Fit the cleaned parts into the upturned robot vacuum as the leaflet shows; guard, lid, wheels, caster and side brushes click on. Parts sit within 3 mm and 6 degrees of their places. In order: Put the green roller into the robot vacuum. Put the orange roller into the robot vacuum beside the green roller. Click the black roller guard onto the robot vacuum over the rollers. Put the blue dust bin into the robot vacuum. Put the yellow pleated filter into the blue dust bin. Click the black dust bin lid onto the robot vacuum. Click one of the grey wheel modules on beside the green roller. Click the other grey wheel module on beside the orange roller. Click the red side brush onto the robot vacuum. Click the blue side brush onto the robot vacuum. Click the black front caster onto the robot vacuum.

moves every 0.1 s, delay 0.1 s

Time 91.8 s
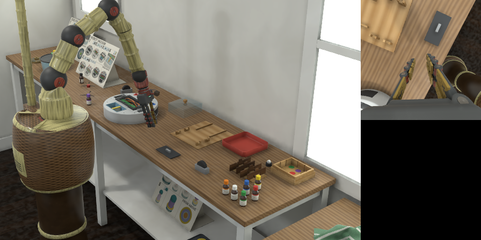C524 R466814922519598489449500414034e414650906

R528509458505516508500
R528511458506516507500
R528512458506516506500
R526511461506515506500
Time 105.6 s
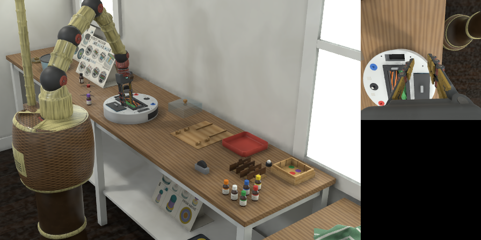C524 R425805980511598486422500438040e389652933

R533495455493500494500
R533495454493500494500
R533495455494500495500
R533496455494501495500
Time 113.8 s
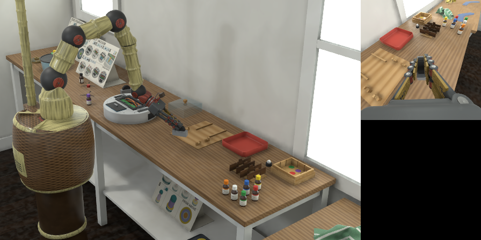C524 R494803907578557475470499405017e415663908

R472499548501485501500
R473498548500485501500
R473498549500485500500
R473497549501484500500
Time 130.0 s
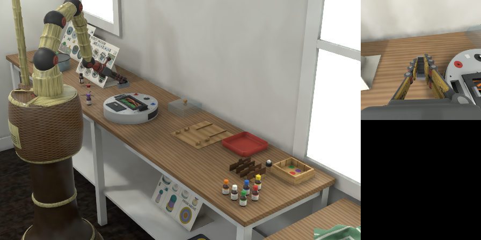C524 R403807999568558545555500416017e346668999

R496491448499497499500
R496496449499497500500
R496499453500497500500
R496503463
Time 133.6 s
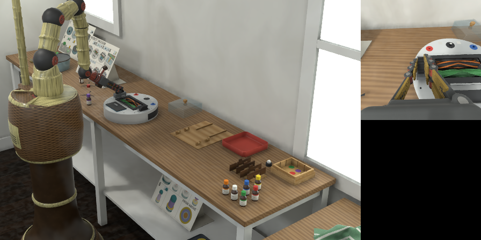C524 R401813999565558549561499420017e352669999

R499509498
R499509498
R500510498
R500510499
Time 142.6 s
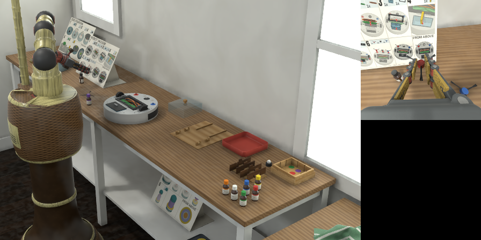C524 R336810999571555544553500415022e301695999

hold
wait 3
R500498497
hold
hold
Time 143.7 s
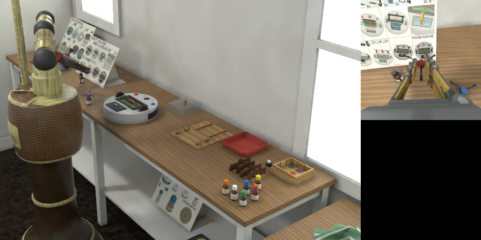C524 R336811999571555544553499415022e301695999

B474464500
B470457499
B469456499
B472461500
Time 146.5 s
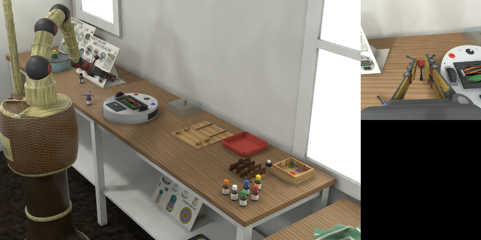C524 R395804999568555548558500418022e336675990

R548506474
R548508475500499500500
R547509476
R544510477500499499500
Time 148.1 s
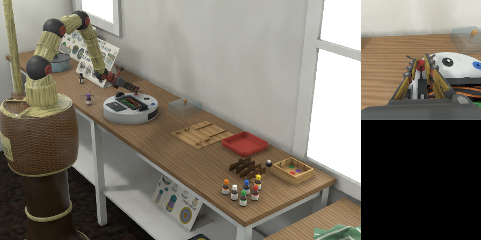C524 R426816999566556550560499420022e360683983

R499502499
R500501499
R500501498
hold
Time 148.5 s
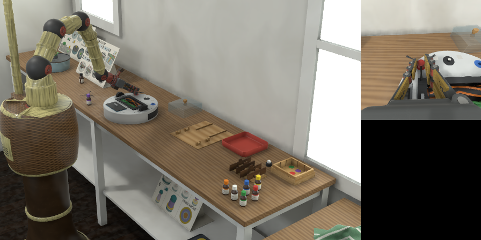C524 R426818999566556550560499420022e360684984

hold
hold
R500501499
R500503499
R500504498
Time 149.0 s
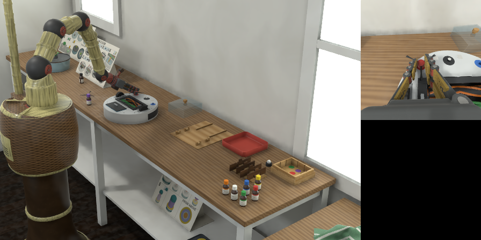C524 R426819999566556550560500420022e361685984

R500505498
R500508498
R500510499
hold
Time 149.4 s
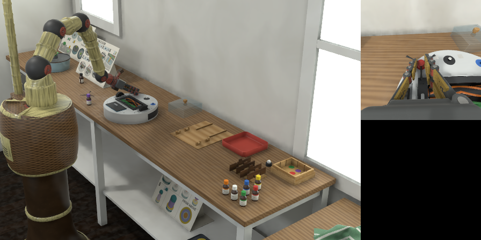C524 R425819999567555550560500420022e361687985

R501510499
hold
hold
R500503499
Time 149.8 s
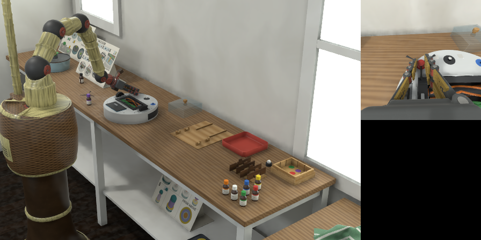C524 R425819999567555550560500420022e361687985

R500498499
R500497498
hold
hold
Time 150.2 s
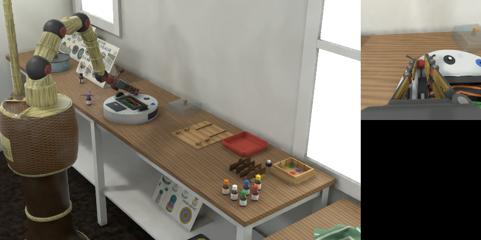C524 R425819999566556550560499420022e361685984

R499496497
hold
hold
hold
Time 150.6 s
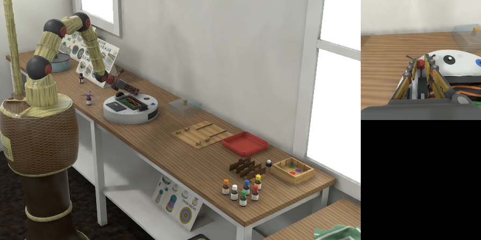C524 R425819999566556550560500420022e360685984

R499496497500500500511
hold
hold
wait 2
R499498498
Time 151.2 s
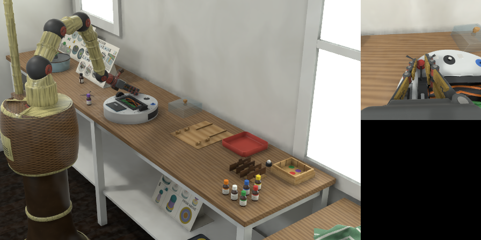C524 R425818999566556550560500420031e360684984

hold
hold
hold
R499498498
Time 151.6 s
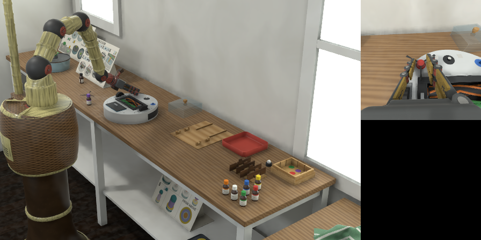C524 R425819999566556550560499420033e360685984

hold
hold
hold
R500496499
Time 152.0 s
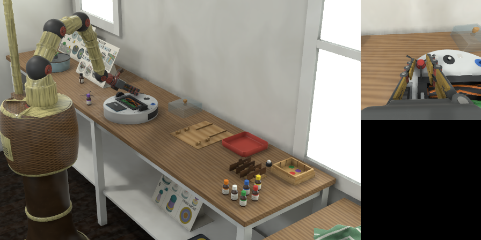C524 R425818999566556550560499420033e360685984

R501493500
R500487500
R498482499
R492478502
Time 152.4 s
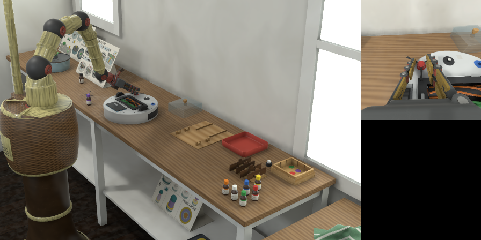C524 R425814999566556550560500420033e360681983

R483479505500501500512
R472483511500503500500
R463488515500504500500
R456493517500504500500
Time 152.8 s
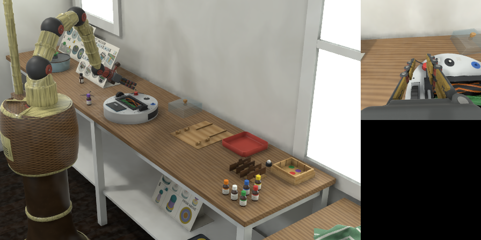C524 R414808999568556547558500418034e351676985

R453495518500504500500
R453498518500504500500
R453499518500504501500
R453501518500504501500
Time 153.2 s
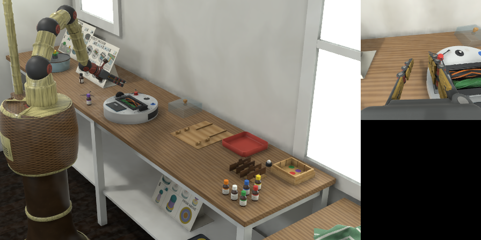C524 R396807999570556544553499415045e337677991

R452503519501504500500
R452506518500504500500
R453508519500504501500
R454510518500504501500
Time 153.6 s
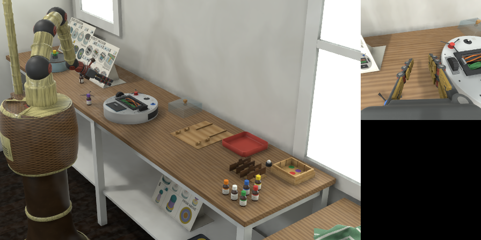C524 R376810999572557539548499412045e322683996

R455512517500504500500
R455513517501504500500
R456514517501504500500
R460513515500503501500
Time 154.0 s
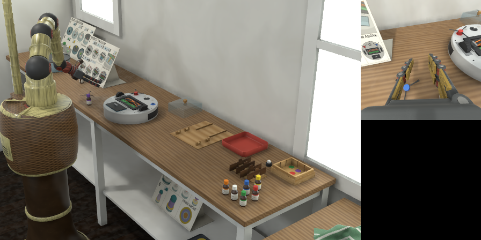C524 R354817999575557533541500409045e309695999

R465511513500502501500
R475508509
R485505504501501500500
R494500501
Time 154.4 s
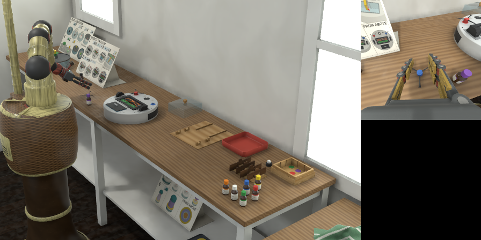C524 R343821999576557531538500408045e302703999

R498498499
hold
hold
R500502499
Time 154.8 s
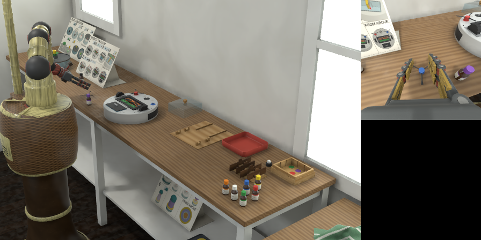C524 R342821999576557531538500407045e302703999

R500508499
R501516498
R501521498
R501522498
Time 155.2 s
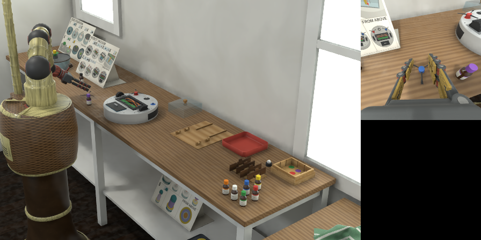C524 R342827999576557531538500407045e302710999

R500520498
R500515498
R500510499
R500505499
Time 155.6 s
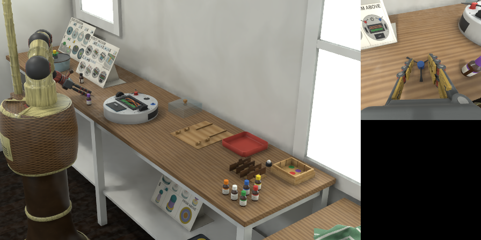C524 R342836999576557531538500407045e302717999

R500502498
hold
R500502498
hold
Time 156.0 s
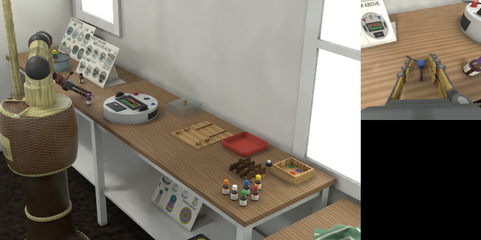C524 R342836999576557531538500407045e302718999

hold
R500500498
R499497498500500501460
R499497498500500501460
R499497498501500501460
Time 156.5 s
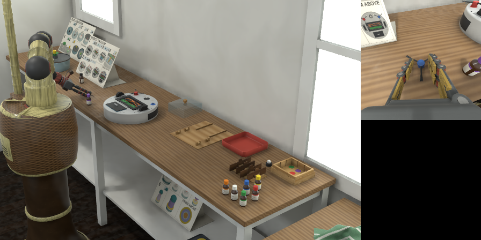C524 R342836999576557531538500407045e302717999

hold
R500497498500500500500
R500497498500500500460
hold
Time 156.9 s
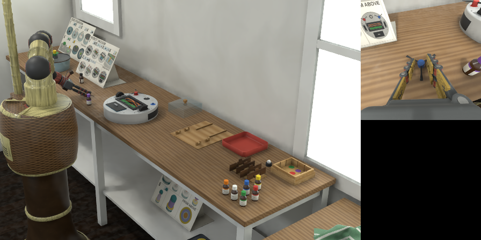C524 R342836999576558531538500407026e302717999

hold
hold
hold
hold
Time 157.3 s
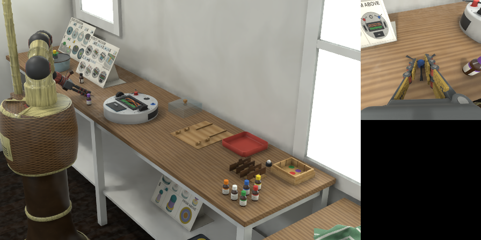C524 R342836999576558531538500407022e302716999

R500494498
R500488498
R500479499
R500470498
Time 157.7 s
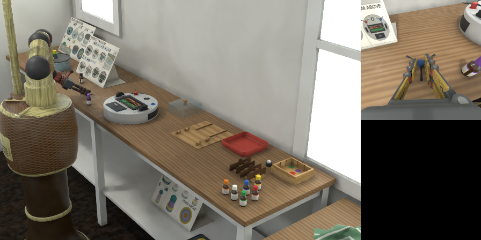C524 R342831999575558532538501408022e302712999

R500459498
R500453498
R500452499
R500457499
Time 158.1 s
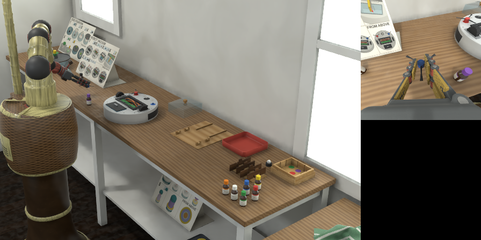C524 R342812999575558532539501408022e303697999

R500467499
R500479498
R500489498
R500495499500500499500
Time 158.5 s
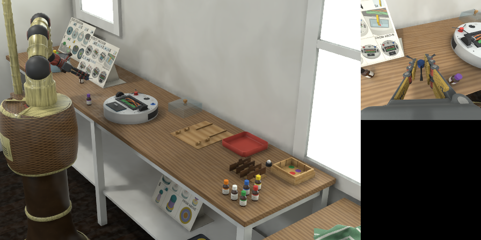C524 R342805999575558531538500408022e303690999

hold
hold
hold
B503495500
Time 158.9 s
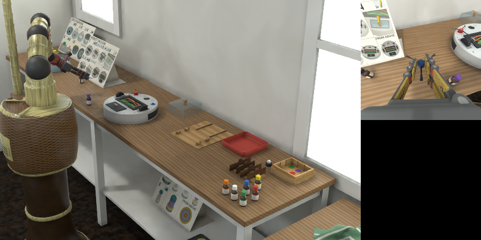C524 R342805999576557531538500408022e303690999

B509487500
B515479500
B520471500
B525462500
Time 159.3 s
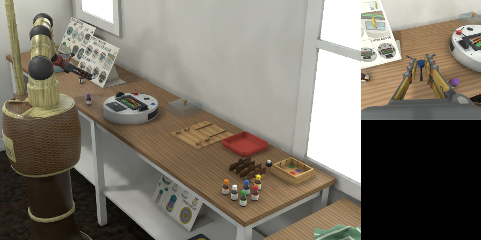C524 R351805999576557531538500408022e313689996

B530455501
B533451501
B535447500
B537445500
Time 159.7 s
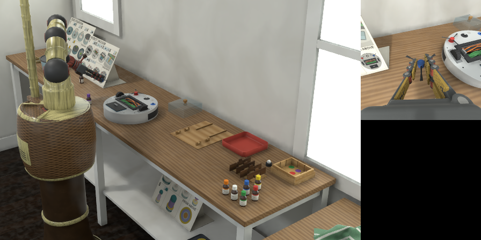C524 R374805999576557531538500408022e335690986

B538444501
B538444500
B536447500
B533451500
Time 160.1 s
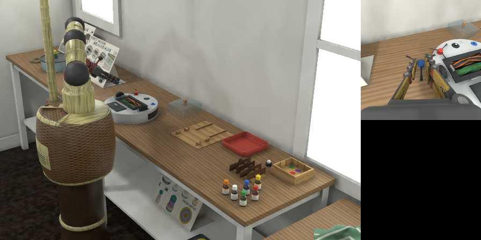C524 R401805999576558531538500408022e361690976

B529456500
B525462501
B520470501
B515479500
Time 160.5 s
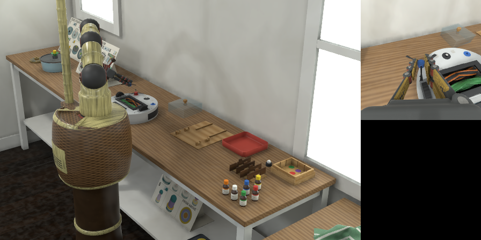C524 R418805999575557532539500408022e379690968

B508488500
hold
hold
hold
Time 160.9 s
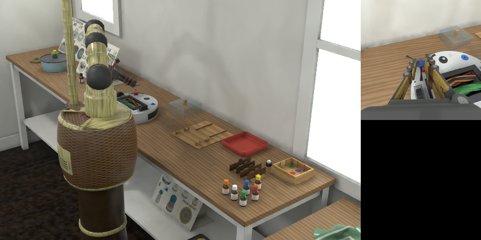C524 R421805999576557532539500408022e382690966

hold
hold
R505497493500499500500
R508496487500498500500
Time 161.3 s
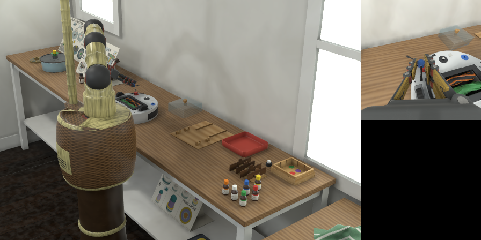C524 R423805999575557532540500408022e383689966

R515495478500496500500
R522494470500495500500
R529496462500494500500
R532498459500493500500
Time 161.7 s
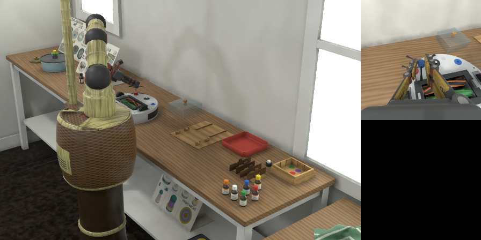C524 R431804999573557538546500411022e389679961

R533502458500493500500
R532505458500494500500
R531510460499494500500
R529512462499495499500
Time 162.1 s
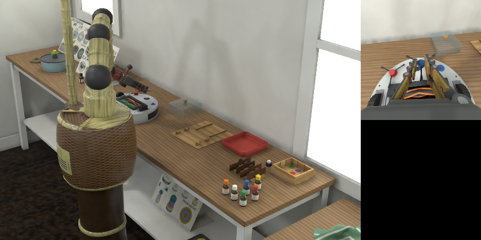C524 R445806999568558545555500417022e399672954

R524513468500496499500
R518513476500497500500
R511510485500498500500
R504506492
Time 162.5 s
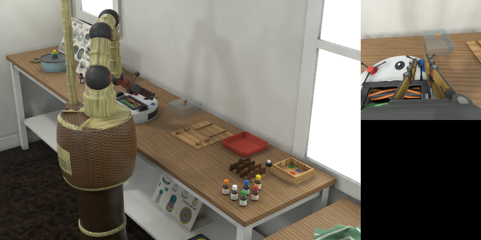C524 R454812999565558549560500420022e406674952

hold
hold
R500498499
hold
